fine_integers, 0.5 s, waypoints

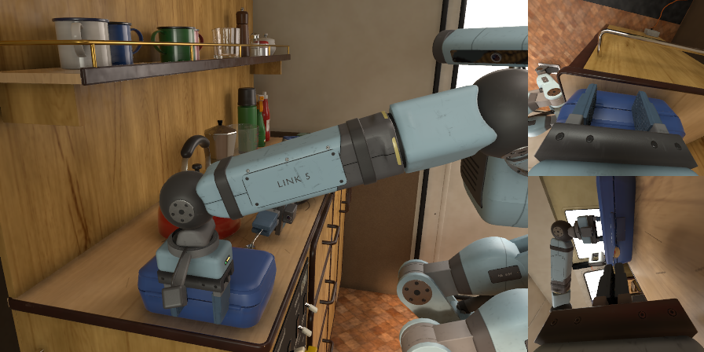R 595 424 862, 7 99 -15, 14 -16 -98, 3. L 615 693 850, 0 -9 -100, 100 0 0, 56. Camera 381 1182 1212, 25 -92 -29, -96 -27 0
59458,42376,86240,-17226,-657,-1650,330,61537,69328,84963,21722,21722,-942,5623

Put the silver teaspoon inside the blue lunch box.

59166,43163,86459,-17107,-669,-1722,25,61572,68557,84960,21727,21564,-1132,5559
